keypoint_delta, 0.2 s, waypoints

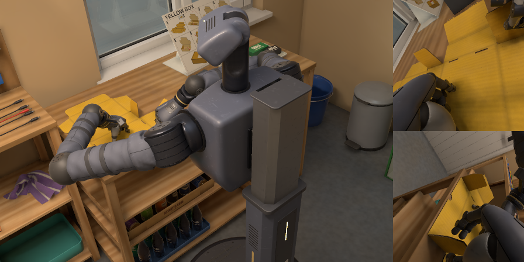R -185 1008 1313, -27 90 33, -78 0 -63, 30, tips 15 24 124, 24 69 125, 6 69 125, -10 40 66, -21 39 59. L -366 1052 1317, -1 100 1, -39 1 -92, 74, tips 15 15 122, 14 -104 124, 6 -44 74, -10 -40 66, -22 -39 60. Base. Camera 1064, -4 62 79, 100 6 0

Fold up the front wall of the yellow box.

R496502503500500500500500500t500500499i500500500m500500500r500500500l499500500 L499523503506496502494503475t502492503i502496499m500500500r500500499l500500500 B500500500
